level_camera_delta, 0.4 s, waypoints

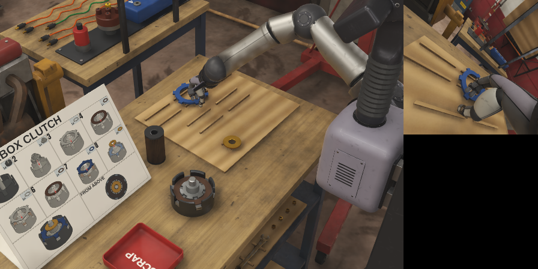R -13 1043 1313, 0 100 -1, -47 1 88, 28, tips 13 19 104, 20 60 105, 5 59 105, -8 34 56. Base. Camera 1938, 0 67 74, 100 0 0

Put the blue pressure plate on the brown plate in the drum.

R496508536501503500501t500500500i501500500m500500500r500500500 B500500500
